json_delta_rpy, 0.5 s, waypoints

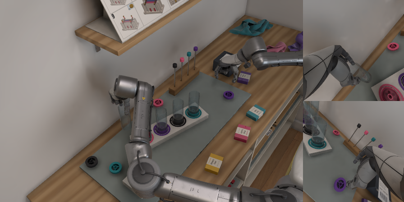R 581 -358 135, 0 0 -100, 98 18 0, 45, tips 12 9 134, 16 93 136, 7 47 80, -11 43 71. L 811 122 183, 0 0 -100, -94 34 1, 29, tips 13 -18 134, 17 -78 135, 7 -47 71, -11 -45 62. Base. Camera 92 701 1084, 50 -52 -69, -76 -64 -6

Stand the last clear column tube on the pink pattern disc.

{"right": {"position": {"x": -0.2, "y": 0.0, "z": 0.2}, "thumb": {"thumb_x": -0.1, "thumb_y": 0.4, "thumb_z": 0.0}, "index": {"index_x": 0.1, "index_y": -0.3, "index_z": 0.0}, "middle": {"middle_x": 0.0, "middle_y": 0.0, "middle_z": 0.1}, "ring": {"ring_x": 0.0, "ring_y": -0.1, "ring_z": -0.6}}, "left": {"position": {"x": -29.5, "y": -3.3, "z": 9.2}, "rotation": {"roll": -0.3, "pitch": 1.7, "yaw": 0.0}, "grip": 0.14, "thumb": {"thumb_x": 1.0, "thumb_y": -17.0, "thumb_z": -2.7}, "index": {"index_x": 1.7, "index_y": 16.8, "index_z": -3.9}, "middle": {"middle_x": 0.0, "middle_y": -0.5, "middle_z": -3.0}, "ring": {"ring_x": 0.0, "ring_y": -0.9, "ring_z": -2.0}}, "base": {"forward": 0.0, "left": -0.1, "turn_left": 0.0}}
